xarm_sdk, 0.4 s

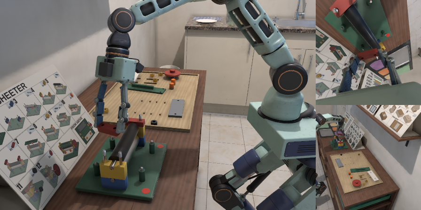R 623 154 173, 17 34 -92, -80 59 7, 67. Base. Camera 550 826 548, -8 -90 -44, -100 10 -1
arm.set_servo_cartesian([622.8, 153.6, 172.9, 175.5, 22.0, -127.9])
arm.set_gripper_position(413)
base.move(0.0, 0.0, 0.0)

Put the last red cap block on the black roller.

arm.set_servo_cartesian([616.4, 223.9, 176.2, 180.2, 29.9, -107.9])
arm.set_gripper_position(334)
base.move(-0.2, 0.1, 0.0)
